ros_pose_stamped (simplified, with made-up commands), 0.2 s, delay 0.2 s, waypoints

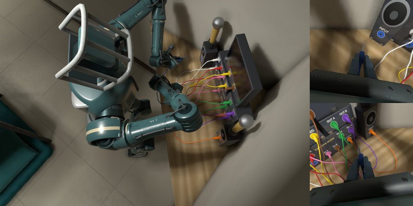R 391 -55 967, 67 -37 -65, -47 -88 2, 13. L 405 268 872, 68 35 -65, 46 -89 -1, 14. Base. Camera 247 -410 1981, -1 35 -94, 99 -10 -5
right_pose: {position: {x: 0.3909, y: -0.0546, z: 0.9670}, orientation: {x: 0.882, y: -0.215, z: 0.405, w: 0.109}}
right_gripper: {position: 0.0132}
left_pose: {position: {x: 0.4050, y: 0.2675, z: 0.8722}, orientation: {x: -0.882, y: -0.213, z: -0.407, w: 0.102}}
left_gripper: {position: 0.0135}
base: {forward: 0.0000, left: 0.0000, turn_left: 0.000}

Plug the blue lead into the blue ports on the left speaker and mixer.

right_pose: {position: {x: 0.4191, y: 0.0229, z: 0.9870}, orientation: {x: 0.906, y: -0.082, z: 0.413, w: 0.045}}
right_gripper: {position: 0.0000}
left_pose: {position: {x: 0.4448, y: 0.2634, z: 0.8722}, orientation: {x: -0.904, y: -0.084, z: -0.417, w: 0.038}}
left_gripper: {position: 0.0000}
base: {forward: -0.0005, left: -0.0001, turn_left: 0.000}
